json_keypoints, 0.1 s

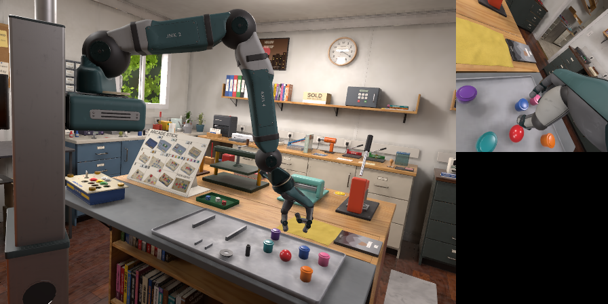R 552 -269 96, 0 1 -100, 86 -51 -1, 28, tips 15 17 124, 15 77 125, 6 44 74. Base. Camera -138 -836 452, 58 80 -16, 82 -57 9
{"arm": {"points": [552.0, -270.3, 215.6, 531.0, -256.3, 95.8, 572.4, -281.2, 95.4], "thumb": [15.2, 16.8, 124.2], "index": [15.3, 76.7, 125.2], "middle": [6.4, 43.6, 74.4]}, "base": [0.0, 0.0, 0.000]}

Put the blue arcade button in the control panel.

{"arm": {"points": [562.1, -297.6, 199.3, 541.4, -284.4, 79.4, 582.5, -310.3, 79.3], "thumb": [14.9, 16.0, 124.2], "middle": [6.3, 43.5, 74.6]}}
